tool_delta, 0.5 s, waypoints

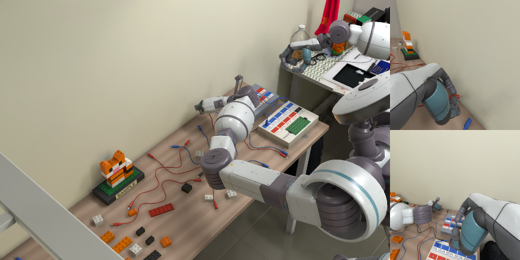R 385 1287 1745, -38 82 -43, -75 0 66, 6, tips 24 39 133, 27 78 136, 9 54 93. L 27 1496 1751, -29 75 60, 93 7 37, 0, tips 24 -43 133, 27 -68 136, 9 -56 78. Camera 1560, -1 68 73, 100 1 0

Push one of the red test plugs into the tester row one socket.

R500500500500500500501t500500500i500500500m500500500 L504455439490505542500t501490496i502508495m500500500
